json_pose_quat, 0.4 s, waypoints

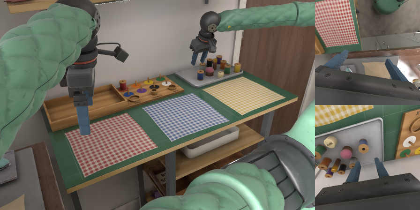R 799 -168 94, 35 0 -94, 1 100 0, 42. L 378 469 253, 3 7 -100, -94 34 0, 110. Base. Camera -142 564 574, 75 -40 -52, -49 -87 -4
{"right": {"position": [0.799, -0.168, 0.094], "rotation": [0.176, 0.007, 0.984, 0.001], "gripper": 0.042}, "left": {"position": [0.378, 0.469, 0.253], "rotation": [0.032, -0.575, 0.817, 0.022], "gripper": 0.110}, "base": [0.000, 0.000, 0.000]}

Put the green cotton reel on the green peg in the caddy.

{"right": {"position": [0.764, -0.320, 0.078], "rotation": [0.174, 0.007, 0.985, 0.000]}}
